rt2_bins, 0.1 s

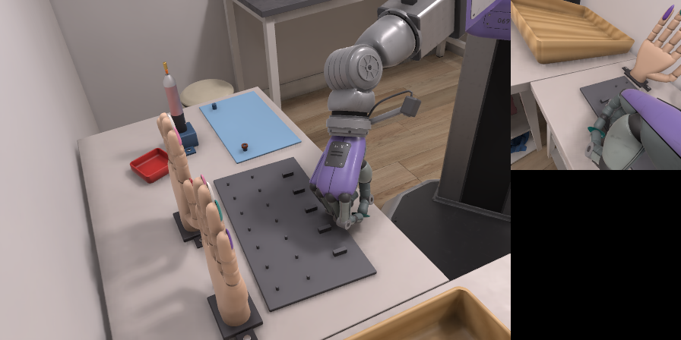R 645 -133 809, -7 27 -96, 99 -10 -10, 0, tips 17 39 104, 19 55 103, 7 34 77, -8 29 70, -17 30 62. Base. Camera 1126 35 1312, -64 -47 -61, -52 85 -11

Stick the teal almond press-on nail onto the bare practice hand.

0 130 126 130 129 135 123 255 128 128 128 128 128 128 128 128 129 127 129 130 128 129 129 128 128 128
